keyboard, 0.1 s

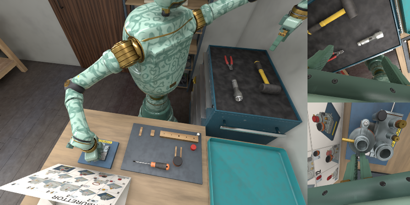R -284 759 237, 0 100 0, -24 0 97, 8. L 596 391 648, 0 100 0, -75 0 -66, 110. Base. Camera 867, 0 80 60, 100 0 0

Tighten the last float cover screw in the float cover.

R> z15
